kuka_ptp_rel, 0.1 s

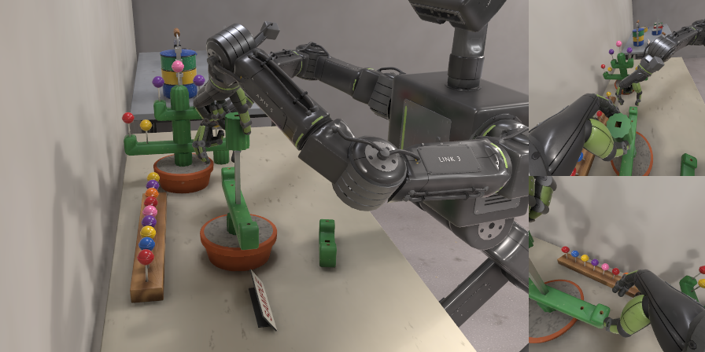R joints 110 77 -100 124 76 -59 68, 458 -258 167, 7 37 -93, 99 -15 1, 48, tips 15 15 125, 24 78 126, 7 78 125, -10 40 66, -22 39 59. L joints 93 6 -55 66 102 -87 6, 466 -95 298, -37 -17 -91, -40 92 -1, 41, tips 14 -17 124, 24 -73 126, 6 -74 125, -10 -42 59, -21 -41 53. Torso joints 285. Base. Camera 754 917 640, -30 -87 -40, -95 32 0

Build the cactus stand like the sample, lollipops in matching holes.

R: GRIP(48.7)
L: PTP_REL {A1 -0.26, A2 0.14, A3 -0.03, A4 0.33, A5 -0.10, A6 0.13, A7 0.03}
L: GRIP(26.5)
